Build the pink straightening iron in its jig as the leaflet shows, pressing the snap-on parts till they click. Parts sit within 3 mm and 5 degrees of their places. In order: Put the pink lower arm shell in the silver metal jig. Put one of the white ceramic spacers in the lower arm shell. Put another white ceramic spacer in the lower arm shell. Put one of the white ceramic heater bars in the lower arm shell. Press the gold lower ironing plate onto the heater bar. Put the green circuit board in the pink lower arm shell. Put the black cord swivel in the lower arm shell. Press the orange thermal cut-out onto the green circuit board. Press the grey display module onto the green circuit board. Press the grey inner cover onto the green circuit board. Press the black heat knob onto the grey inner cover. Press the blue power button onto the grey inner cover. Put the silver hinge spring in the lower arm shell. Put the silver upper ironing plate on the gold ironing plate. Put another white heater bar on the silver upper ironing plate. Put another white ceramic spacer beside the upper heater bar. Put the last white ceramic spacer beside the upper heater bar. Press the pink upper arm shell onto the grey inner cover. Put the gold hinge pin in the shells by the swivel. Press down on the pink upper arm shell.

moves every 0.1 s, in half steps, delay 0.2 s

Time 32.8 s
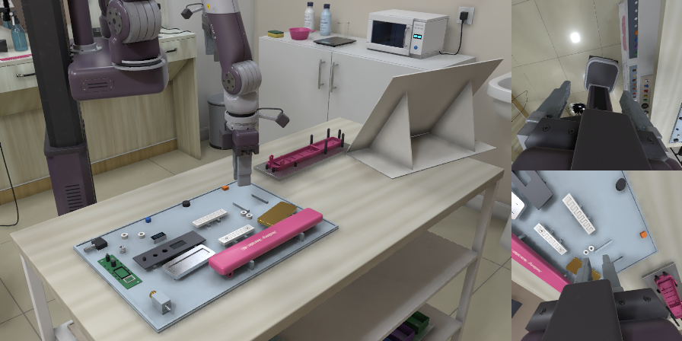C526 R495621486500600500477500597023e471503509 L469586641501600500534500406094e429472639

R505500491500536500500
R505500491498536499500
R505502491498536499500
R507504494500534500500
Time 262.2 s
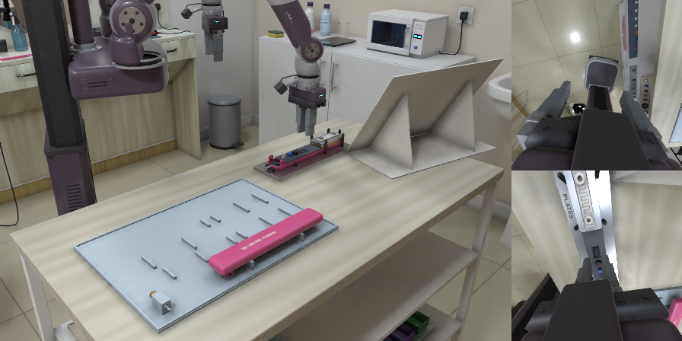C526 R533620558501600501567500426021e492507554 L469586641501600500534500406094e431470639

R415498424
R413498423
R413498423
R418498423
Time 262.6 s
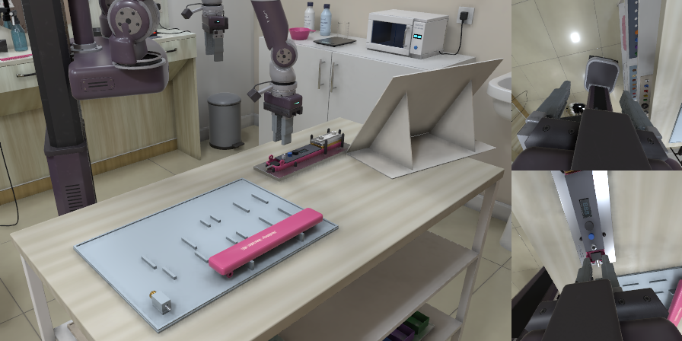C526 R516620541500600501567500426021e485501544 L469586641501600500534500406094e431470639

R422498418
R433498411
R446500405
R464500397
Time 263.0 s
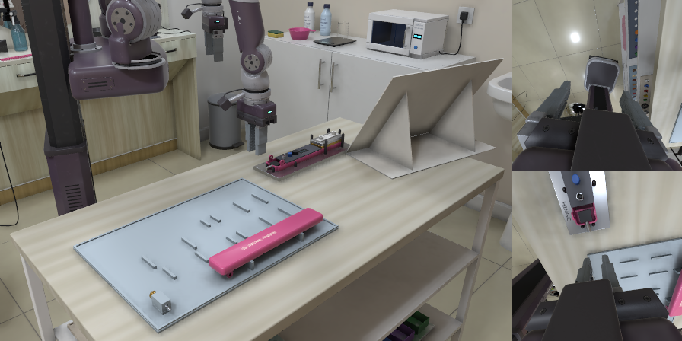C526 R501620526500600501567500426021e479498535 L469586641501600500534500406094e431470639

R480500392
R499498389
R513500390498498499537
R524500389
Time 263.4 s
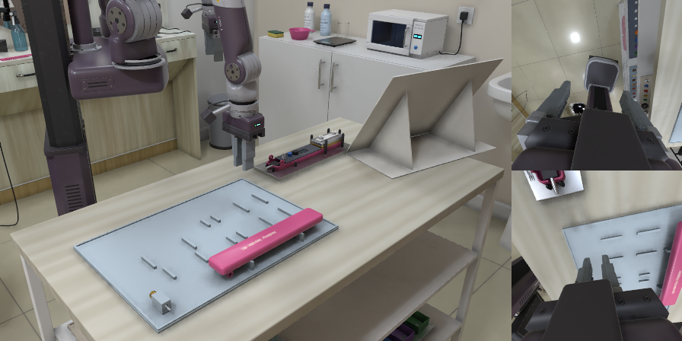C526 R495621504500600501567501426021e474499520 L469586641501600500534500406094e431470639

R530500392497500501500
R533498393
R533498393
R533500393498500499500
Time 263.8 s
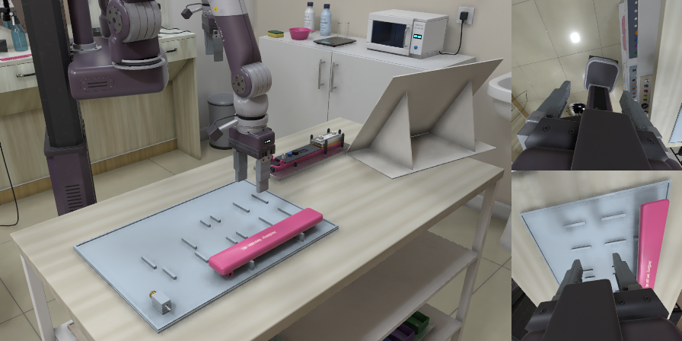C526 R501621480500600501568501427058e473504508 L469586641501600500534500406094e431470639

R532502397
R526512414
R519524437
R511526466
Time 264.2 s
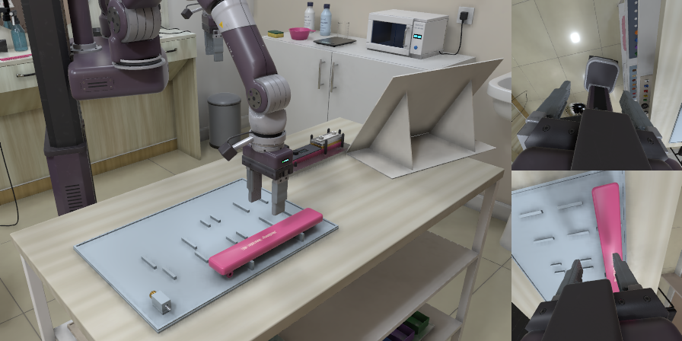C526 R509622456499600501568501427058e475518495 L469586641501600500534500406094e431470639

R502522488
R499512497
hold
hold
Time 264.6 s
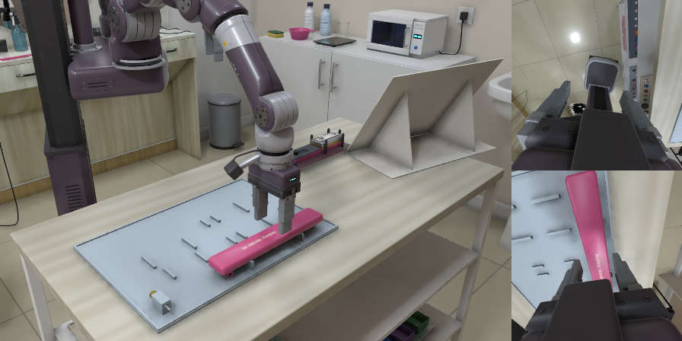C526 R510626452500600500568501427058e476524492 L469586641501600500534500406094e431470639

hold
hold
R497508501
R497520501
R499528502
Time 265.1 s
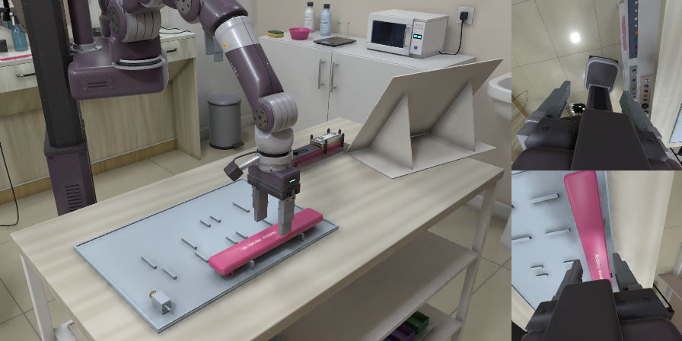C526 R510627452500600500568500426058e476525492 L469586641501600500534500406094e431470639

R500528500498500499500
R499522502
R499512502
R497502501
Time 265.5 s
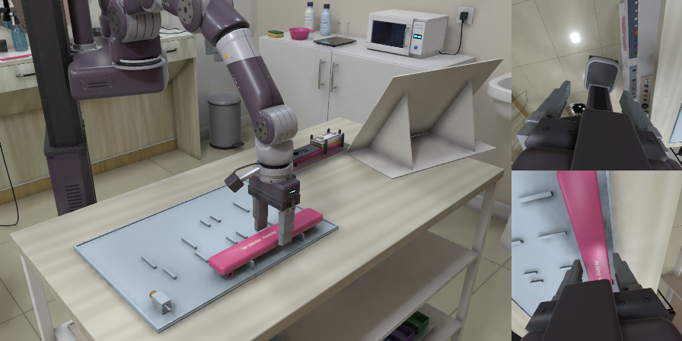C526 R511634452500600500568500426058e477530491 L469586641501600500534500406094e431470639

hold
R497498501
hold
R499498502501500498460
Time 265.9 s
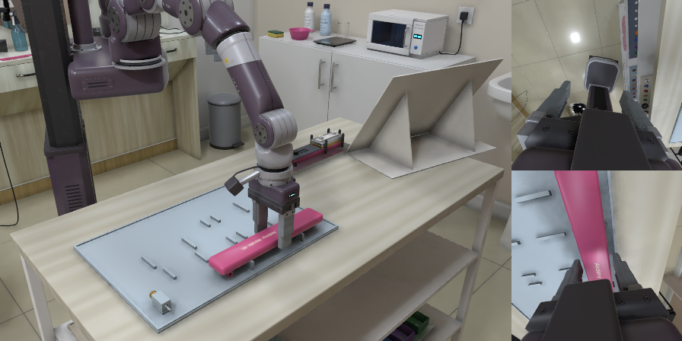C526 R511634452500600500568500426058e477530491 L469586641501600500534500406094e431470639

R497498501501500498460
R497498501498500499460
R497498501498500499490
R497498501500500500490
R497498501500500500490
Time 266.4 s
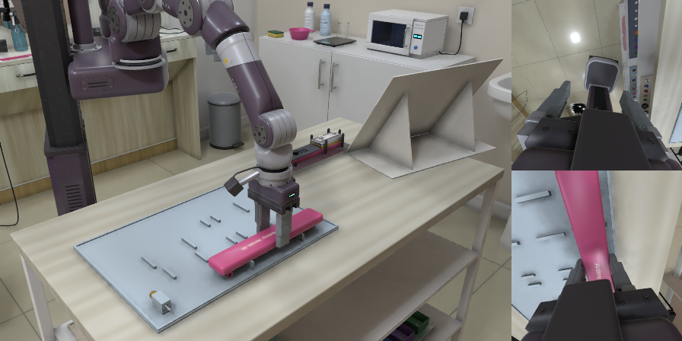C526 R511634452500600499568499427045e477530491 L469586641501600500534500406094e431470639

hold
hold
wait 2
R497482501 L497498501499498497500
R497464501 L498498499497496497500
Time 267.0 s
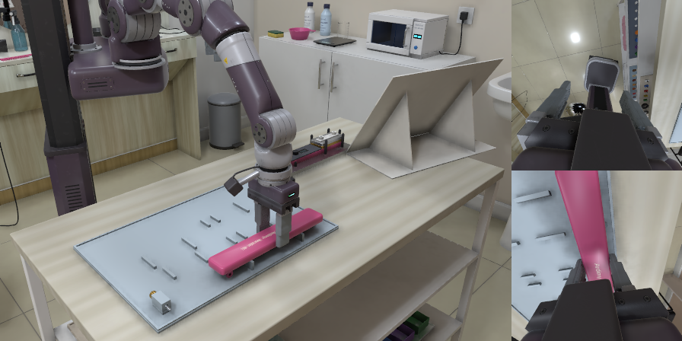C526 R511634452501600499568499427045e477530491 L469586641501600500534500406094e431470639

R497434503 L500500500494492493500
R490416509 L500500500493488491500
R467426537 L497498501495490492500
R442450564 L497498501496494494500
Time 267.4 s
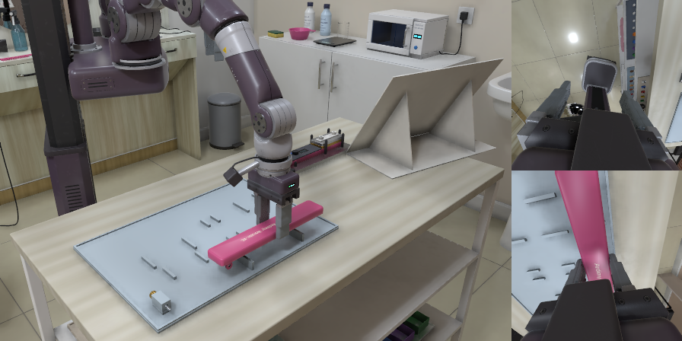C526 R510625452501600499568498427045e475520493 L469587641504600497538496408094e430470640

R428476580
R421490586
R421496588
R421496588
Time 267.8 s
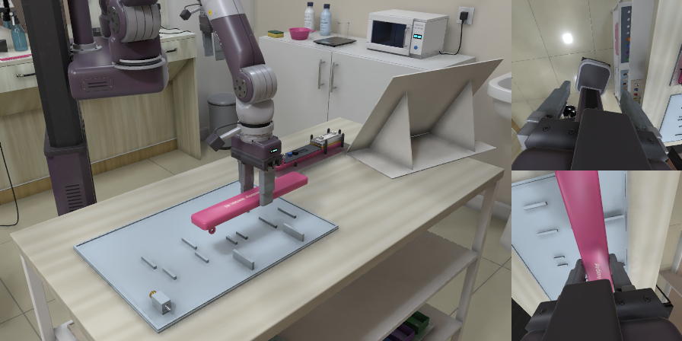C526 R501616463501600498568498427045e470507499 L469586641508600495541492409094e429469641

R424496591e468468541 Le502500501
R433498595
R453498604
R478498611
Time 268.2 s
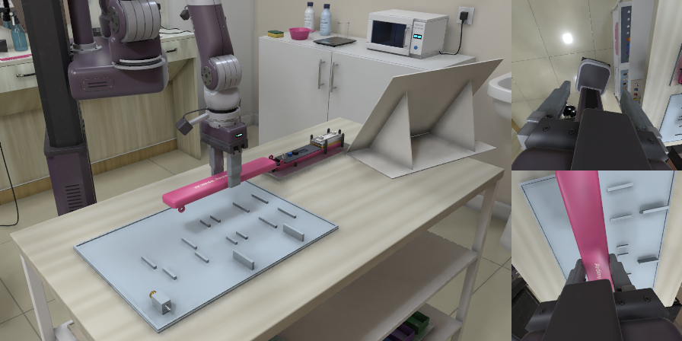C526 R483616484501600499568498426045e461496510 L469586641508600495541492409094e430469641

R511498609
R537498601504500501500
R559498594
R573500585
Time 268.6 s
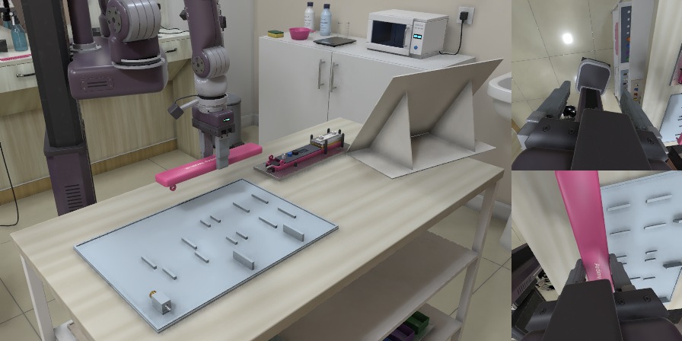C526 R480616503501600498568498426045e463493519 L469586641508600495541492409094e430469640

R579500580
R582498579
R582498579
R583498580501500498500
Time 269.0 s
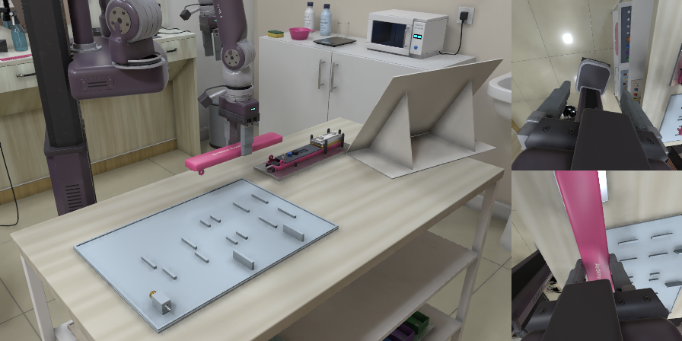C526 R495616522500600499567500426045e472494531 L469586641508600495541492409094e430469640

R583500580
R583500580
R582498579503500499500
R583498580
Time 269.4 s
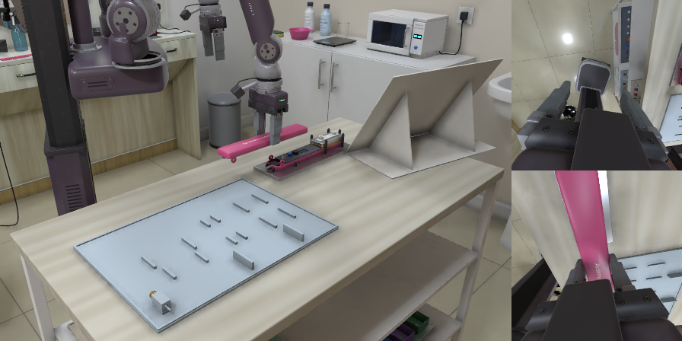C526 R515616541500600499567499426045e483498546 L469586641508600495541492409094e430469640

R583500580
R580504579
R563522562
R542538541
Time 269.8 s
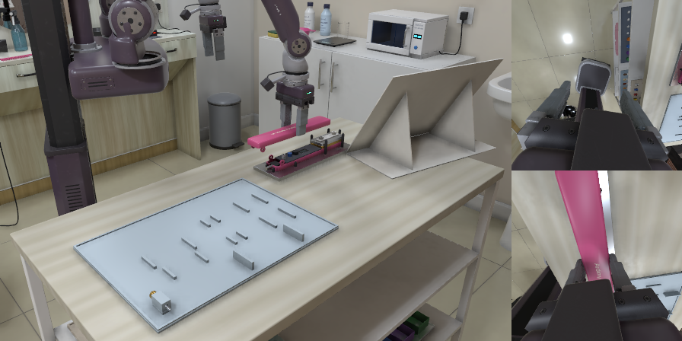C526 R530616556499600499567500426045e489503553 L469586641508600495541492409094e429469640

R521538523
R507526509
R499512502
hold
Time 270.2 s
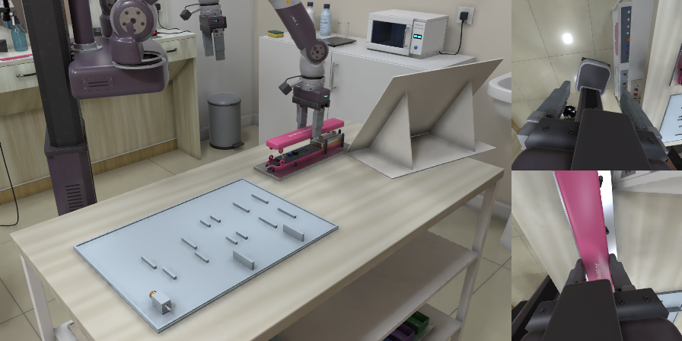C526 R540623566500600500567500426045e495513559 L470586641508600495541492409094e429469640

hold
hold
hold
L497498501
L496498500
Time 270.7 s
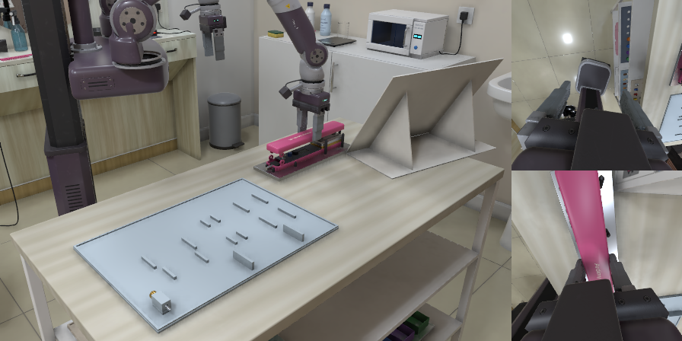C526 R540625566500600500567500426045e496514559 L469586641508600495541492409094e429469640

hold
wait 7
R498504499
R498512499
R498512499
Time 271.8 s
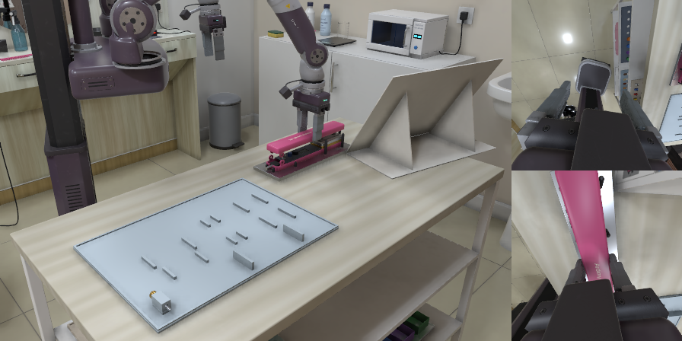C526 R540625566500600500567500426045e496514559 L469586641508600495541492409094e429469640

R497508501
R497504501
hold
hold
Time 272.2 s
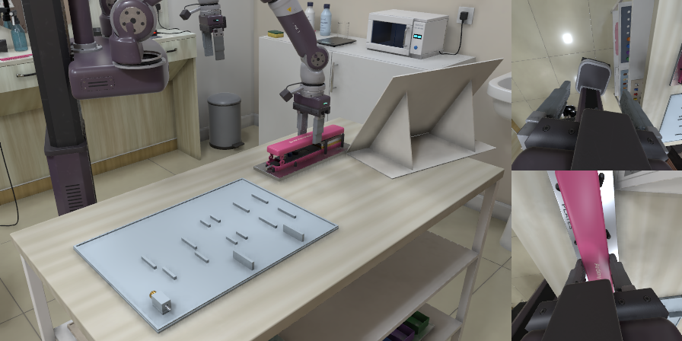C526 R541627566499600499568499426045e497516559 L469586641508600495541492409094e429469640

R498494499
R498490499
R498486499
R497488501
R497492501
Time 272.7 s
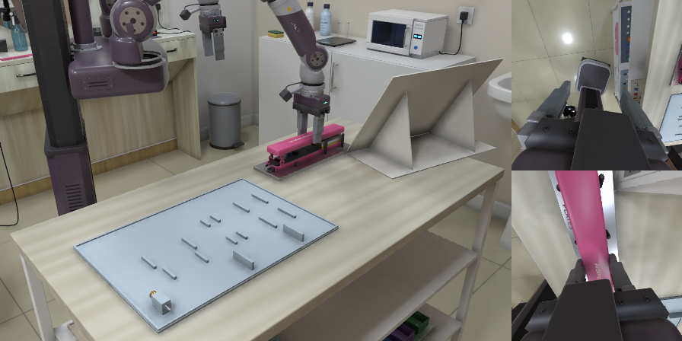C526 R541626566500600500567500426045e496516559 L469586641508600495541492409094e429469640

L497498501
hold
hold
hold
hold
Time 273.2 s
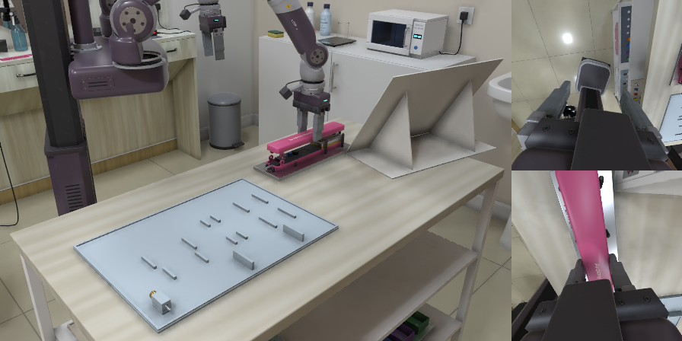C526 R541625566500600500567500426045e496515559 L469586641508600495541492409094e429469641

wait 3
R498504499
R498510499
R497510501
R497508501
hold
hold
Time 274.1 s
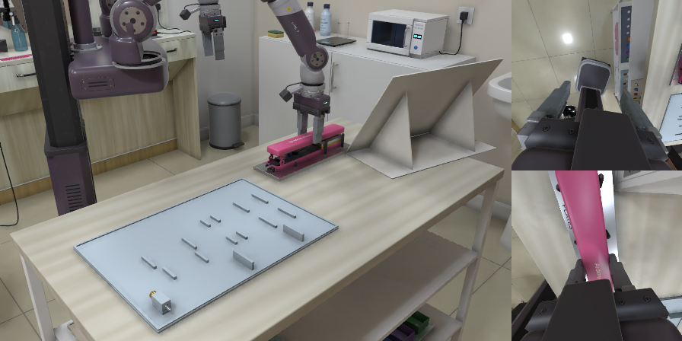C526 R541627566500600499568500426045e497517559 L469586641508600495541492409094e429469641

hold
R498494499
R498488499
R498486499
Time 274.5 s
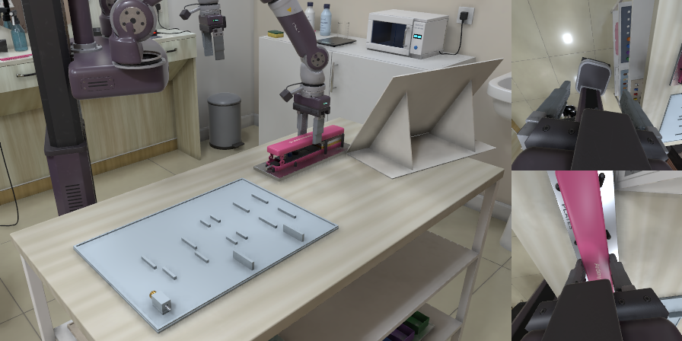C526 R541627566500600499568500426045e496516559 L469586641508600495541492409094e429469641

R497488501
hold
hold
hold
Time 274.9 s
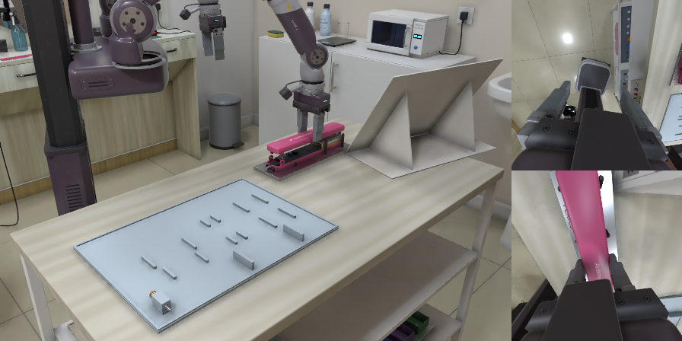C526 R541625566500600500567500426045e496515559 L469586641508600495541492409094e429469641

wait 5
R498504499
R496510499
R496510499
R498506499
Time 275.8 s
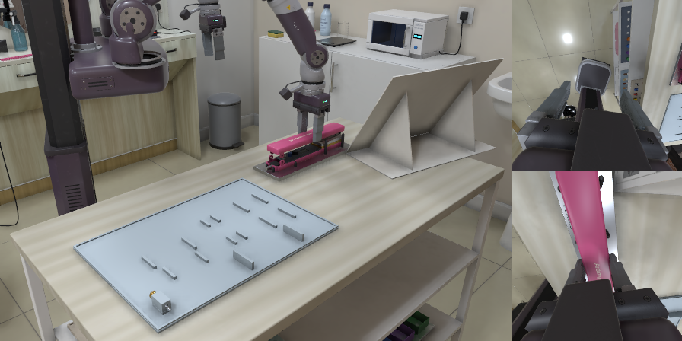C526 R541626566500600500567500426045e496515559 L469586641508600495541492409094e429469641

hold
hold
hold
R499494502
R499488502
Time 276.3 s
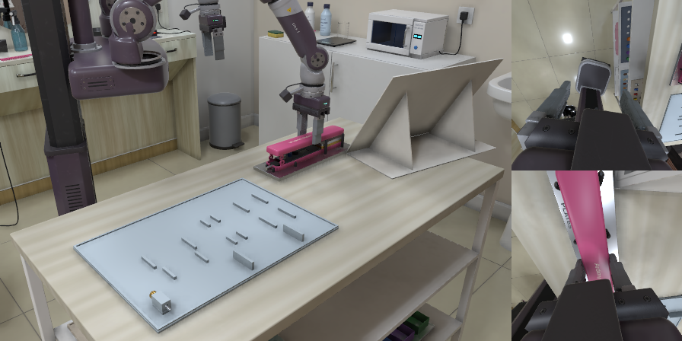C526 R540627565499600499567500426045e497517559 L469586641508600495541492409094e429469641

R500486500
R498488499
hold
hold
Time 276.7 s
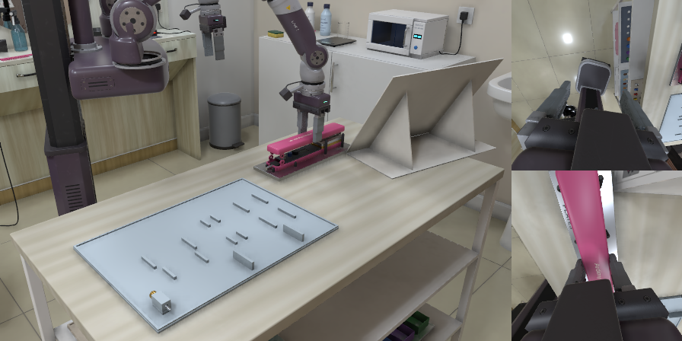C526 R541625566500600500567500426045e496515559 L469586641508600495541492409094e429469641

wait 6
R497504501
R495510502500502500500
R495510502
R497506501
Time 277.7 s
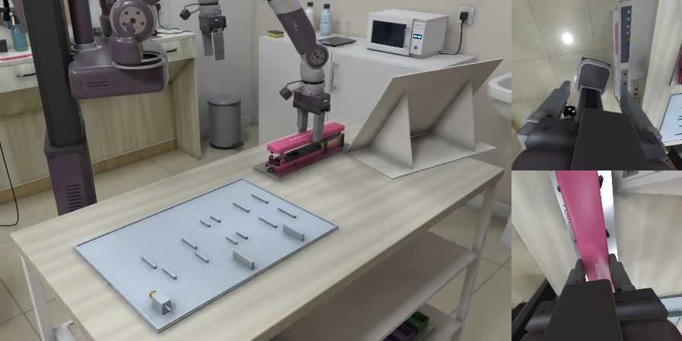C526 R541626566500600500567500426045e496516559 L469586641508600495541492409094e429469641

hold
hold
hold
R498506499
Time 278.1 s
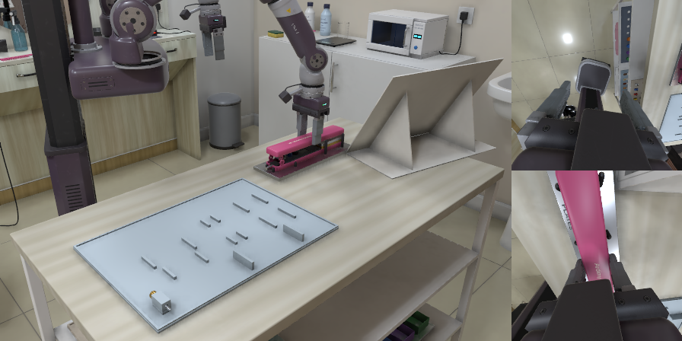C526 R540627566500600500567500426045e496517559 L469586641508600495541492409094e429469641

R498512499
R497512501
R497508501
hold
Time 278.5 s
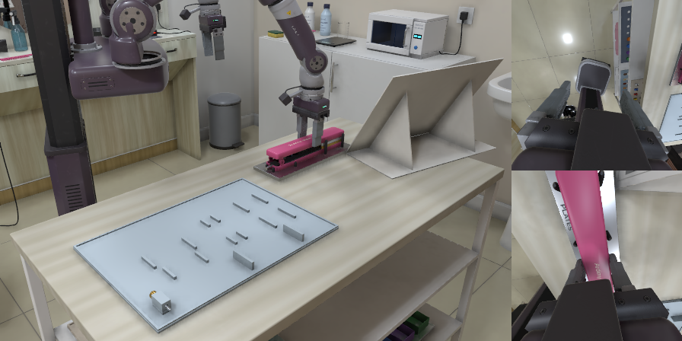C526 R541629566501600501567500425045e497518559 L469586641508600495541492409094e429469641

hold
hold
R496510499
R496516499
R496520499
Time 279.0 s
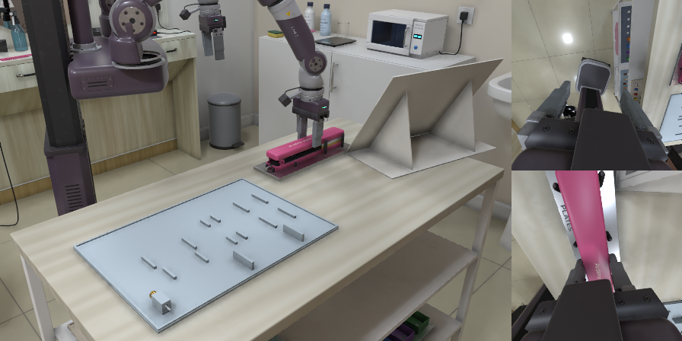C526 R541630566501600501567500425045e497518559 L469586641508600495541492409094e429469641

R496526499
hold
R496522499
R496510499
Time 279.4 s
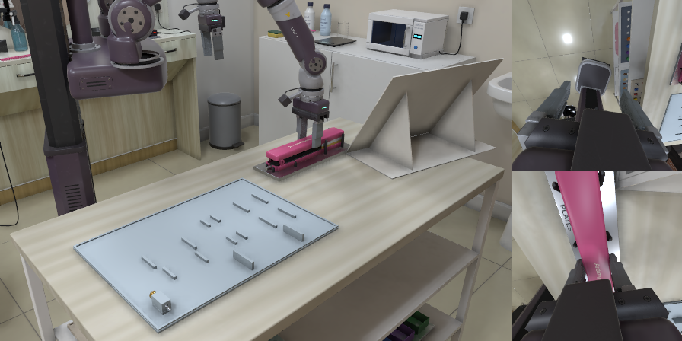C526 R540630566501600501567500426045e497519559 L468586641508600495541492409094e429469641

R496496499
R496490499
R497488501
R497488501
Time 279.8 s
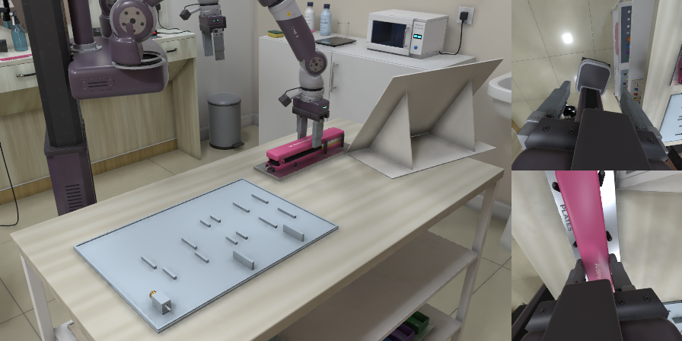C526 R541630566500600500567500426045e497518559 L469587641507600495541492409094e429469641

hold
hold
hold
R498502499
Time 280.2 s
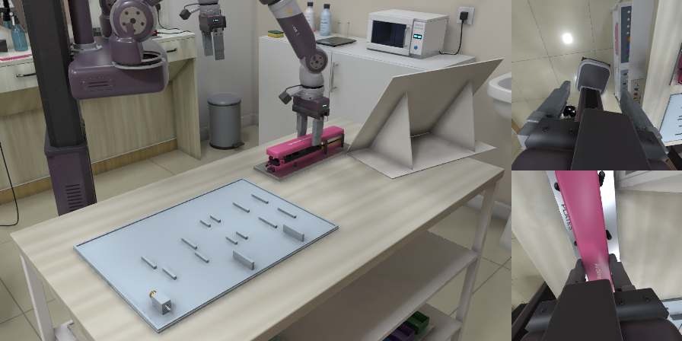C526 R540628566500600500567500426045e497517559 L469586641508600495541492409094e429469640

R497506501
R497506501
R497504501
hold
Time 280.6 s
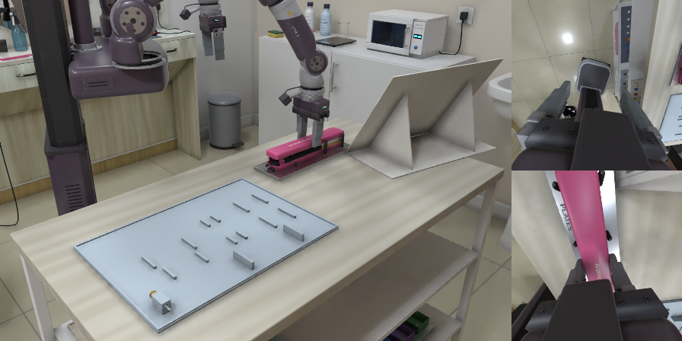C526 R540629566500600500567500426045e497518559 L469586641508600495541492409094e429469641

hold
hold
R496500499499500502510
R496500499499500502509
R498500499
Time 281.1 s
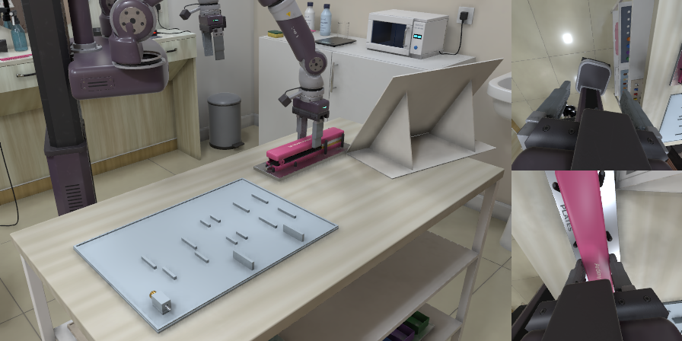C526 R540630566501600501567500425055e497518559 L469586641508600495541492409094e429469641

hold
hold
hold
R497484501
R494468498
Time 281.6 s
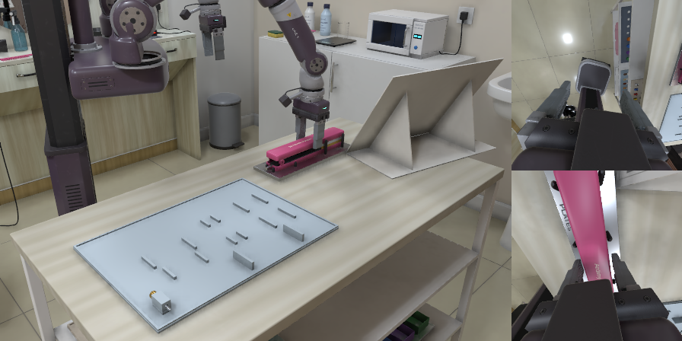C526 R540630566500600500567500426054e497519559 L469586641508600495541492409094e429469641

R480454484
R463448467500504500500
R451464454500516500500
R441484446499526502500
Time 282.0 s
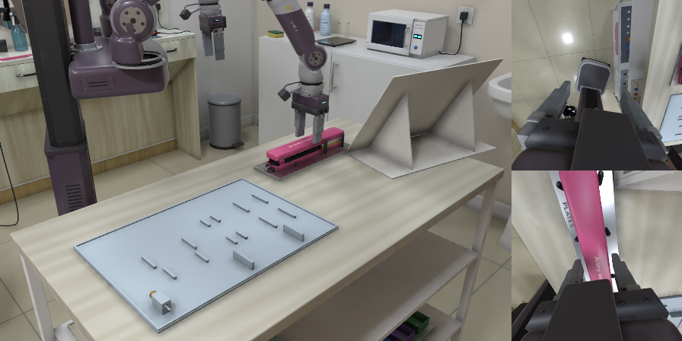C526 R539625565500600500567500426054e495513558 L469586641508600495541492409094e429469641

R431496438499528502500
R422498428497528501500
R417498424498528499500
R415498424500528500500
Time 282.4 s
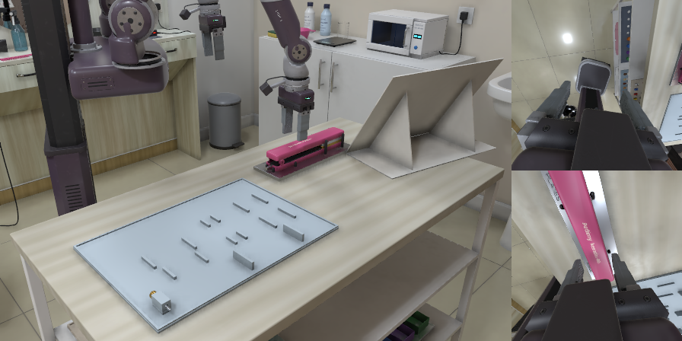C526 R527620553500600501554500416054e489504551 L469586641508600495541492409094e429469641

R417498424499528502500
R417498424499528502500
R416498426499528502500
R416498426499528502500
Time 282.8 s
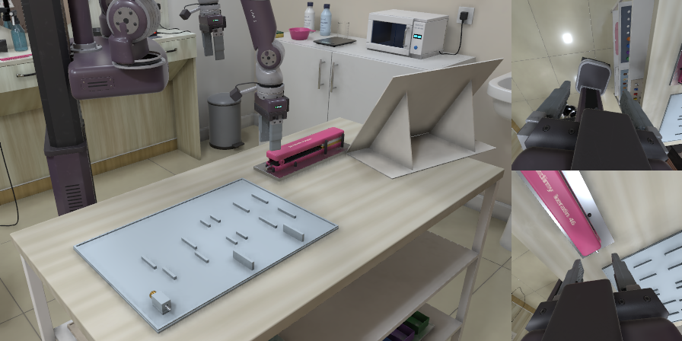C526 R508620535501600501534500406054e480498538 L469586641508600495541492409094e429469641

R420498423497526501500
R424498418497526501500
R428500413499528502500
R435500410499528502500
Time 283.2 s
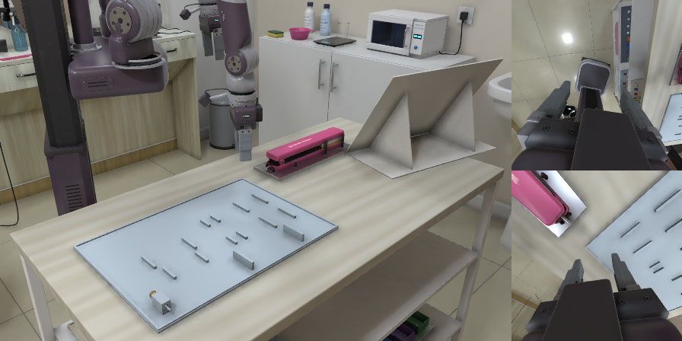C526 R493620520501600501517501401054e474496528 L469586641508600495541492409094e429469641

R444500404497528501500
R450500400497530501500
R457500399499530504500
R464498395497530503500
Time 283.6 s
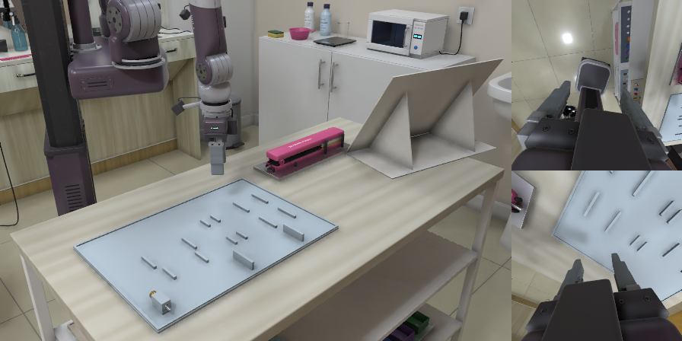C526 R478620498501600501494501400054e462497511 L469586641508600495541492409094e429469641

R468498392497528501500
R470500391497528501469
R475500390497528501500
R475500390497528501500
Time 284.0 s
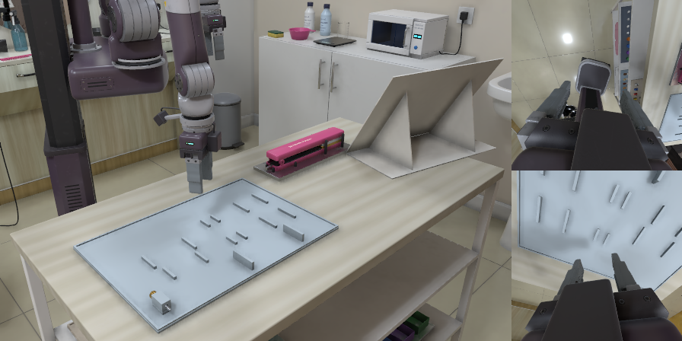C526 R472620478501600501475501403054e457499502 L469586641508600495541492409094e429469641

R474498392497528501500
R472500391497528501500
R474500392497526501500
R475500390497528501500
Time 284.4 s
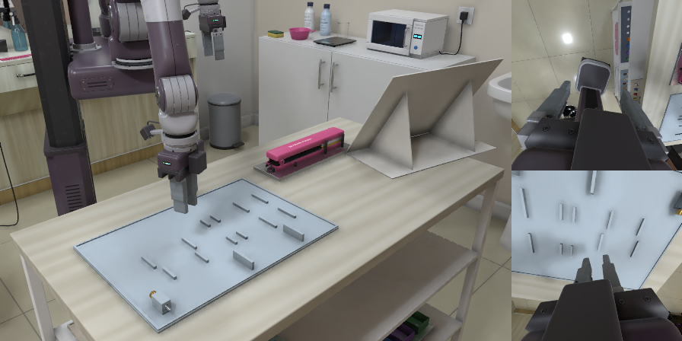C526 R466620452500600501453501412023e450507488 L469586641508600495541492409094e429469641

R475500390497528501500
R474500392498528499500
R480502411498526499500
R485510432497524501500
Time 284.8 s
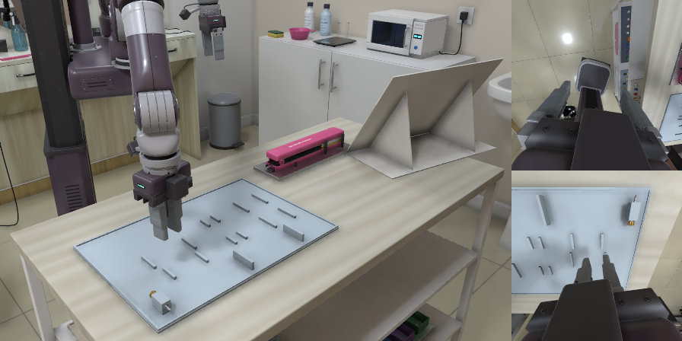C526 R461620432500600501438500421023e447516481 L469586641508600495541492409094e429469641

R486528450497514501500
R490544462
R495540479
R496526492
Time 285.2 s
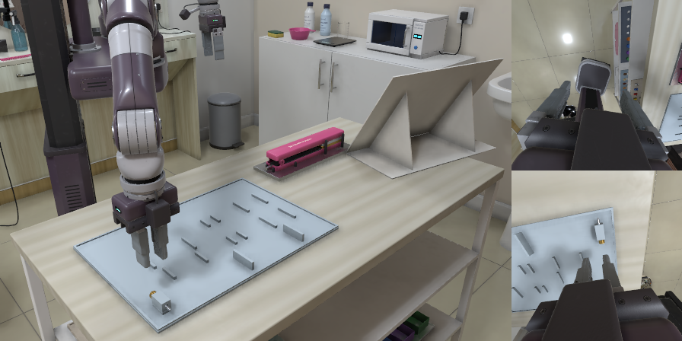C526 R457624415500600501427501432023e445534473 L469586641508600495541492409094e429469641

R499512497
hold
hold
hold
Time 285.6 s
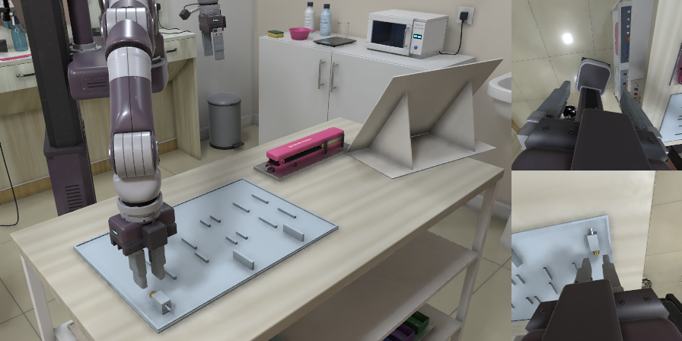C526 R456629413500600501427500432023e444538472 L469586641508600495541492409094e429469641

hold
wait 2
R500496504
hold
hold
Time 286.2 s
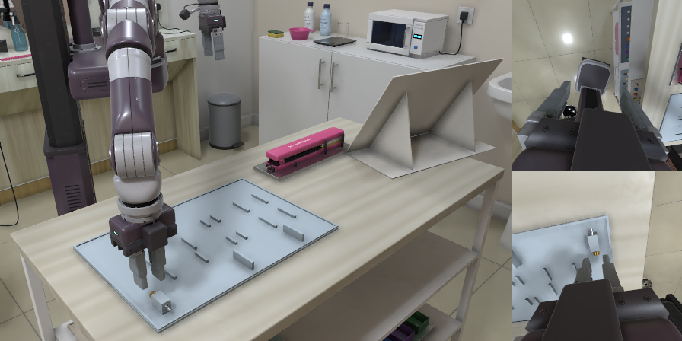C526 R457629413500600500427500432023e444538472 L469586641508600495541492409094e429469641

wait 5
R499498502
R499504502
R499514502
R497524501498502499500
